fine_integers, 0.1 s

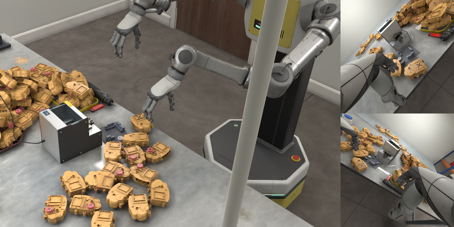R 645 -334 191, -1 3 -100, 100 -4 -1, 83, tips 11 2 134, 25 101 135, 6 102 135, -11 101 131. L 767 -40 102, -7 6 -100, -96 27 9, 82, tips 11 -2 134, 25 -100 136, 7 -100 136, -11 -101 131. Camera 1832 888 1116, -63 -52 -59, -67 74 7
64478,-33421,19124,-22459,-21504,-221,8309,1062,184,13379,2463,10060,13534,644,10167,13530,-1131,10093,13132,76678,-4049,10158,18836,-24813,-1423,8197,1059,-168,13381,2473,-9993,13577,677,-9976,13556,-1105,-10083,13137

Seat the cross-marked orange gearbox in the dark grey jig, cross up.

67073,-29493,16991,-22972,-20686,-567,7826,1062,484,13379,2463,9760,13534,644,9766,13530,-1131,9793,13132,75121,939,11535,19250,-24466,-1437,8203,1054,-246,13378,2469,-10009,13575,672,-9992,13557,-1183,-10033,13134
